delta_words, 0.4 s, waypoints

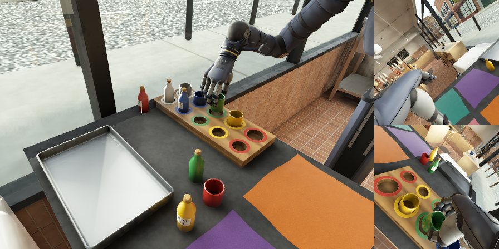R 124 400 677, 0 100 0, -59 0 -81, 41, tips 15 19 124, 21 75 125, 4 76 125, -13 69 122, -28 72 109. L 426 157 180, -37 91 -20, 79 42 44, 96, tips 15 12 123, 21 -106 124, 4 -106 125, -13 -107 122, -28 -104 102. Base. Camera 479, 3 60 80, 100 -4 0

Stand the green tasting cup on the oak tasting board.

R right 1 down 15 away 1 close 14t501512498i500493499m500496499r500500500l500500500
